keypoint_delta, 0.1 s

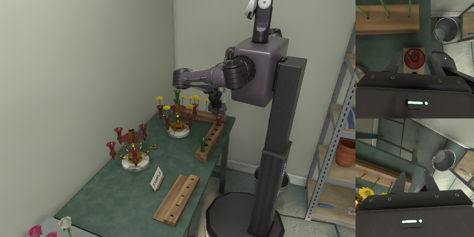R 348 793 1732, 0 100 0, 100 0 8, 44. L 252 868 1480, 21 91 36, 87 0 -50, 63. Base. Camera 984, -1 51 86, 100 3 0

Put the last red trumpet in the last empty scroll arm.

R500500500 L500503499500500501500499501 B500500500
